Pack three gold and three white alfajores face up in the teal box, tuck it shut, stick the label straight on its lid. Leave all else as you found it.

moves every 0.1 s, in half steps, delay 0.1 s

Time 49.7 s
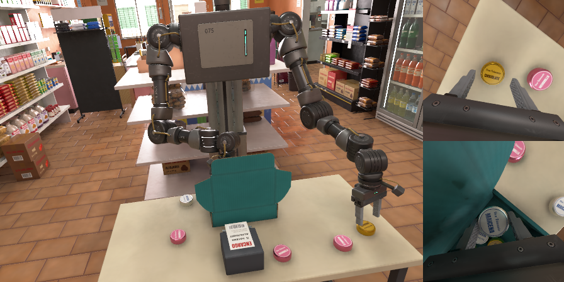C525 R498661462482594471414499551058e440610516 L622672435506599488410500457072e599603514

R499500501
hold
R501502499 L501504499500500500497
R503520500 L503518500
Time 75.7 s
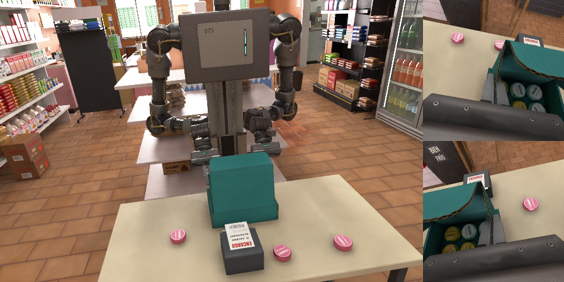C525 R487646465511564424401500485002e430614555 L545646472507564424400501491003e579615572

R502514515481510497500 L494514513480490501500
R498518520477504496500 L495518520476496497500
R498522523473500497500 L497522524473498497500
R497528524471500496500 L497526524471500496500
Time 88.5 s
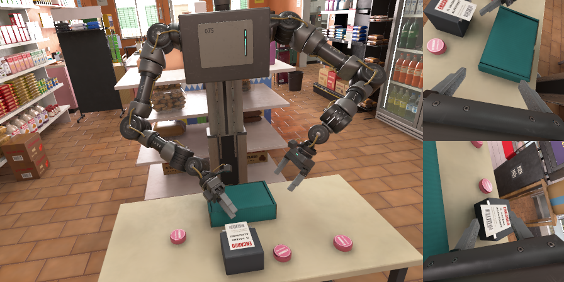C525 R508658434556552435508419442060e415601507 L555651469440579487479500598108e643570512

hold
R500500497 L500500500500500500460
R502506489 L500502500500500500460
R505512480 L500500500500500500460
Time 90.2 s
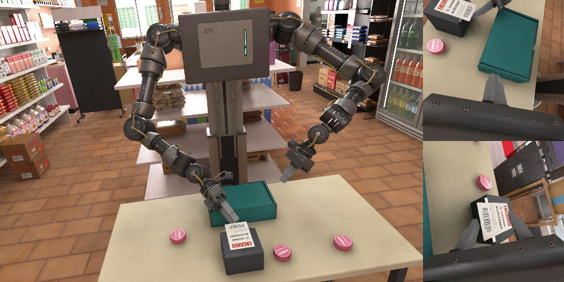C525 R508662428555552435507419442060e419601504 L555651469440579487479500598000e643570512

R500498500500500500460
R500500500500500500465e498494493
R500500500e498494493
Re500498497
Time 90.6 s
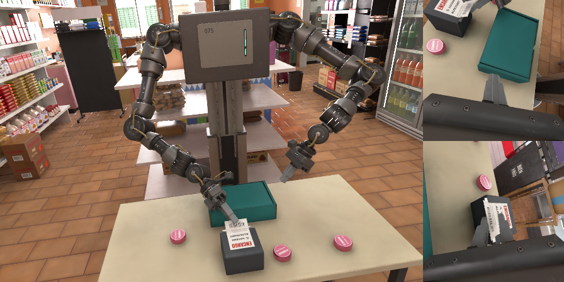C525 R508662428555552435507419442020e419601504 L555650469440579487479500598000e643570512

hold
R500494497500500500500
R500478503
R499456507
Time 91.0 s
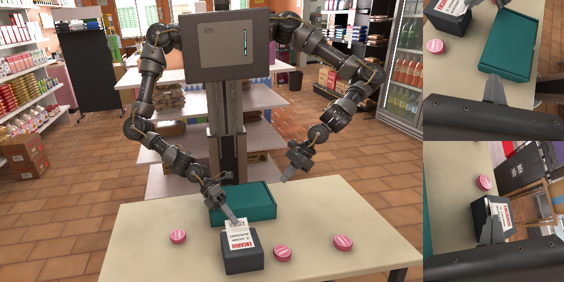C525 R508661428555552435507419442000e419600503 L555651470440579487479500598000e643570512

R498436511
R498428517
R500426533
R503434551 L496500499
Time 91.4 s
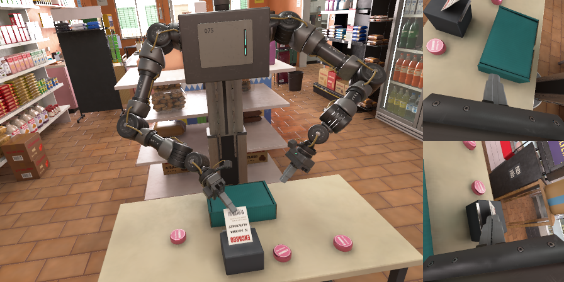C525 R508649431555552435507419442000e413598503 L555651469440579487479500598000e643570512

R508462575 L480504495
R512492594 L459508492
R512510603500502500500 L447512493
R514514607e508534569 L444512490
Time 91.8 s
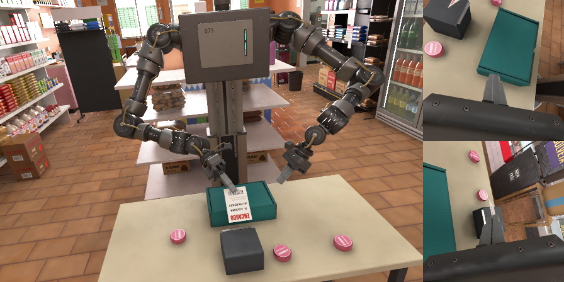C525 R510640446555552435508419442000e408599510 L551651469440579487479500598000e640572510

R516516608e511532572 L444512490
R514514601 L446512491
R513512584 L451512491
R509508559 L460508494500498500500
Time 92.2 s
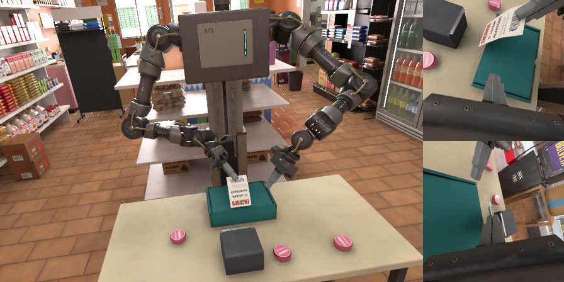C525 R513643468555552435507419441000e410606525 L539654467440579487479500598000e631578505

R504504531 L477506496
R500502508
hold
hold
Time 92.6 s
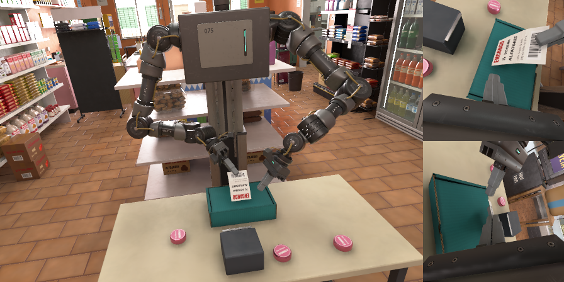C525 R514644477555552434507419442000e412608532 L533656466440579487478500598000e627580503

R500512500500502500500
R500522503 L497498500500502500500
R499526504 L492498500
R499524504 L483500498
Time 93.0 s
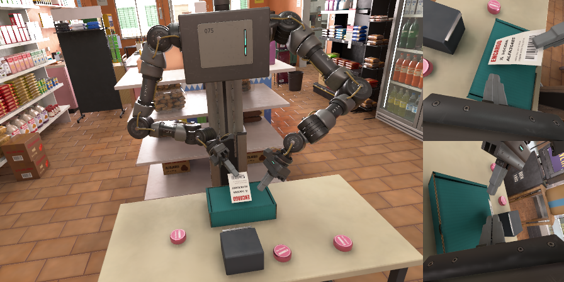C525 R514647477554552434506419442000e413609533 L533655466440579487479500598000e627580503

R499522510 L474502498e481502485
R499522516 L467504497
R498526517 L460508494
R498530517 L452512494
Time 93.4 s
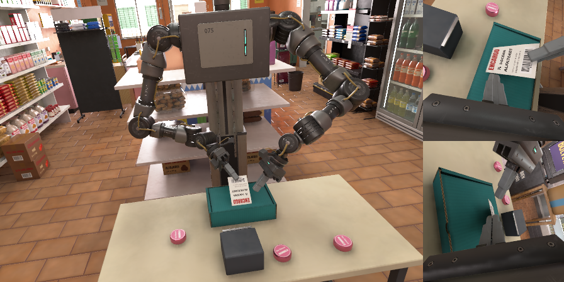C525 R514652479554552434506419442000e413609535 L528656465440579487479500598000e623581501

R498532517 L449516494
R498534514 L452522494
R498532509 L460528496
R499526504 L473530497
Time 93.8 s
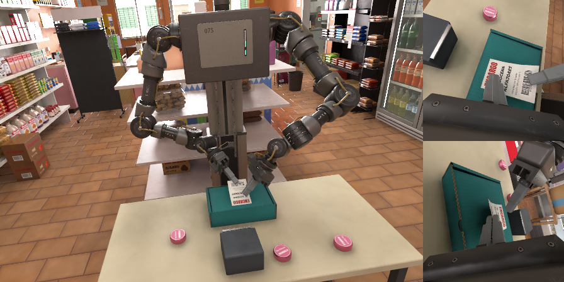C525 R513659482554552434506419442000e414610538 L517659464440579487479500598000e613585498

R500516503 L484528499
L493524499
hold
L500506500
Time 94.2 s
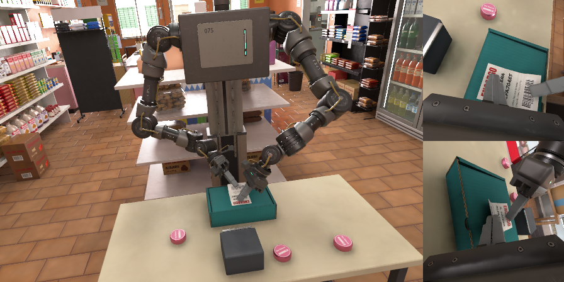C525 R513662483554552434506419442000e415610538 L513665464439579487479500598000e608588498

hold
hold
R500498500500500500512
hold
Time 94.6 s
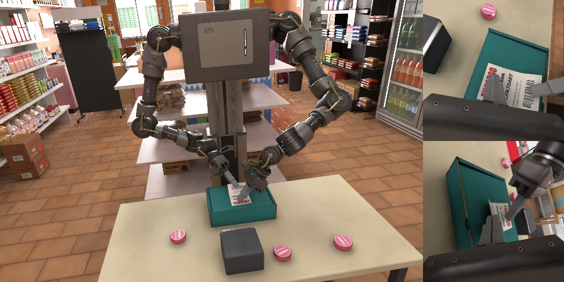C525 R513662483554552434506419442000e415610538 L513665464439578487479500598000e608588498

hold
R501500499
R500498497
R500494497e497498492
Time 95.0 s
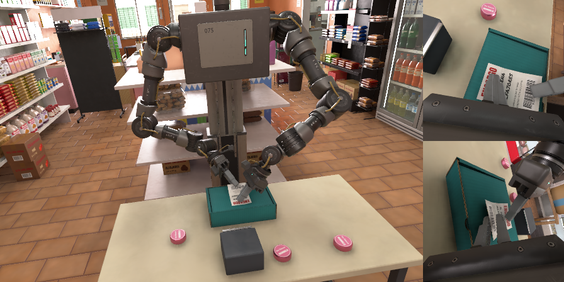C525 R513662483554552434506419442012e415610538 L513665464439578487479500598000e608588498

R499490504
R498484514
R497478521
R497470521
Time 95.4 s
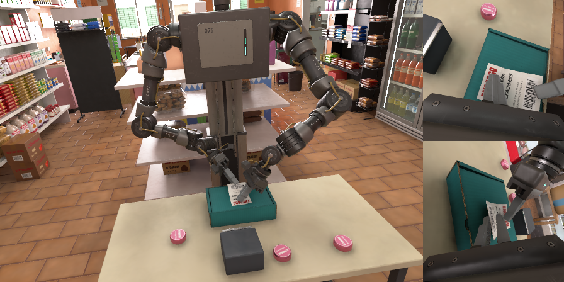C525 R513660484554552434506419442012e414610538 L513665464439578487479500598000e608588498

R484468515 L500502503
R463472502 L499494504
R443474494 L498490520
R426470493 L495492544
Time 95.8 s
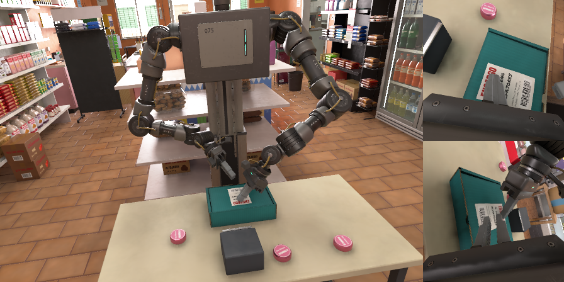C525 R509654487554552434506419442012e409608541 L513665464440579487479500598000e608588498

R419466491 L496504550
R416466492e417448484 L496514531
R416468489 L498514511
R419468486 L500508500
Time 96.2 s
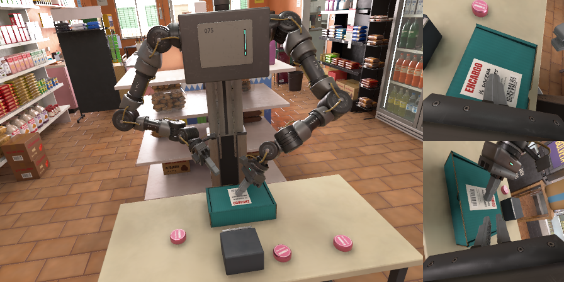C525 R492647486554552434506419442012e393599539 L512665472440579487479500598000e610591502

R429472490 L500502503
R446478491 L500494506e504494493
R469486496 L497490524
R487494499 L495492547
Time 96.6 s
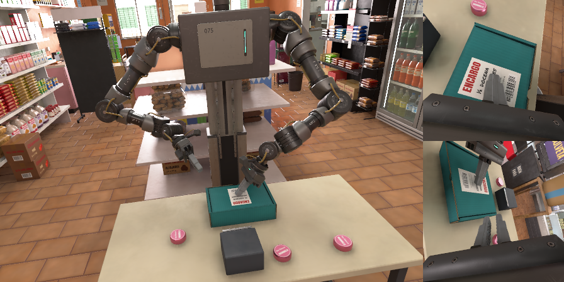C525 R477641484554552434506419441012e379588538 L512665473440579487479500598000e611590502

L496504553
L497514533
L498514511
L497508503
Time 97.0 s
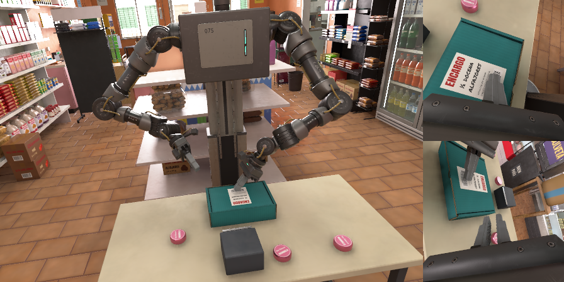C525 R475640484554552434506419442012e377586538 L512665482440579487479500598000e612592506

hold
hold
hold
R500500500500500500540 L510480504501500499540
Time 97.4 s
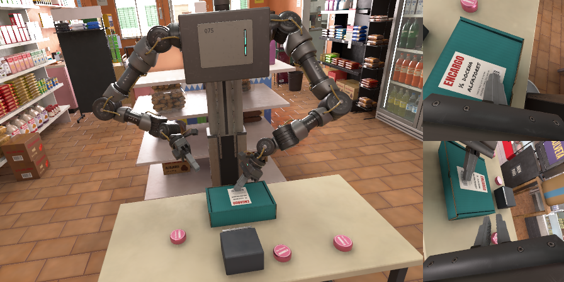C525 R475640484554552434506419442012e378586538 L511666482440579487479500598000e612593507

R500500500500500500540 L527452506501500499540
R500500500500500500540 L551434503500500500540
R500498500500500500540 L571434508500500500540
R501498501500500500530 L588440510500500500540e584444514
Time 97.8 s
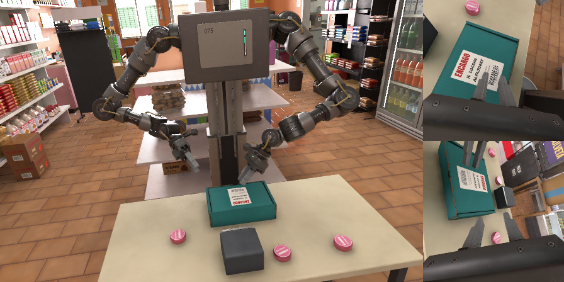C525 R475640484554552434506419442048e378586538 L519655483440579487479500598029e620588507

L597446512501502501534e588438522
L595450511e585438531
L588454510500500500500e577442534
L571462508
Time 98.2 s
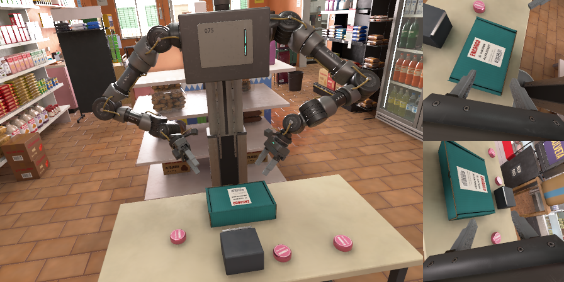C525 R475640484554552434506419442070e378586538 L540644485440579487479500598070e638576511

R499500499 L548474506
L524486503
hold
L500502500
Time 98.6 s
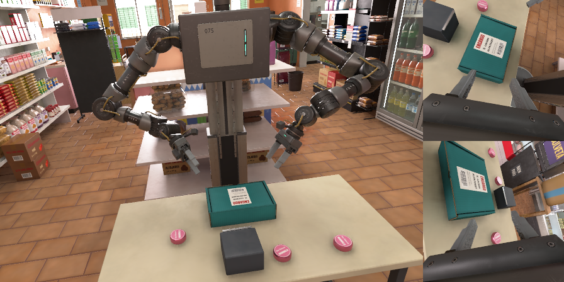C525 R475640484554552434506419442070e377586538 L549639486440579487479500598070e647568516

hold
hold
R501500501
hold
hold
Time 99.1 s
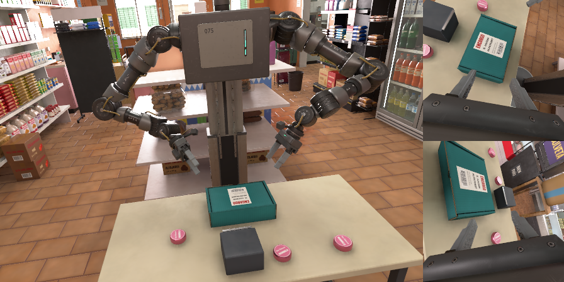C525 R475640483554552434506419442070e377586538 L549639486440579487479500598070e647568516

hold
hold
hold
hold
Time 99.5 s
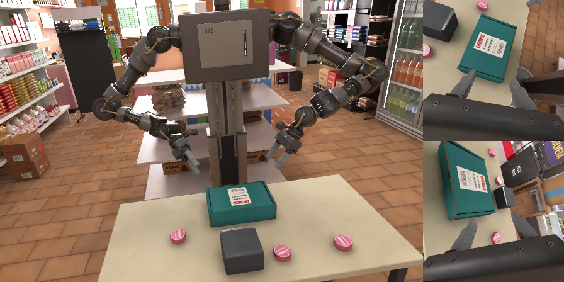C525 R475640483554552434506419442070e378586538 L548639486440579487479500598070e647568516

hold
hold
hold
hold
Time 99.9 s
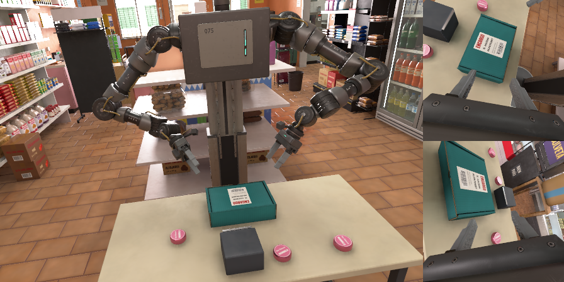C525 R475640484554552434506419442070e378586538 L549639486440579487479500598070e647568516

done
